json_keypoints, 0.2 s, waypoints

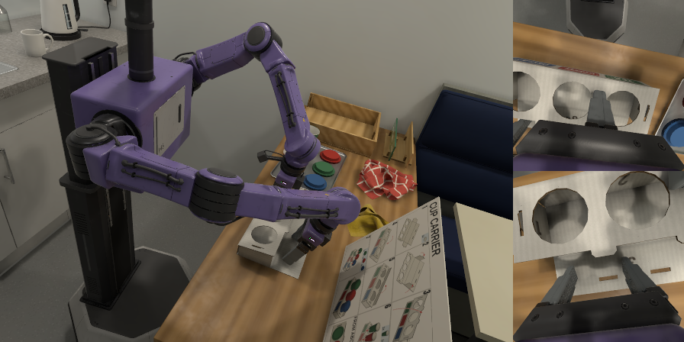R 538 -104 18, -37 5 -93, 13 99 0, 82. L 457 13 71, -16 2 -99, 13 99 0, 0. Base. Camera 473 -804 739, -9 81 -58, 96 22 15
{"right": {"points": [581.6, -110.0, 129.4, 530.9, -154.6, 17.8, 544.5, -53.6, 17.8]}, "left": {"points": [475.9, 10.2, 189.5, 458.3, 23.0, 71.1, 455.7, 3.1, 71.0]}, "base": [0.0, 0.0, 0.000]}

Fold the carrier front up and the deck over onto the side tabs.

{"right": {"points": [582.8, -109.4, 119.4, 531.9, -154.2, 8.0, 545.3, -53.1, 7.9]}, "left": {"points": [478.1, 10.3, 185.4, 459.8, 23.4, 67.1, 457.0, 3.0, 67.0]}}
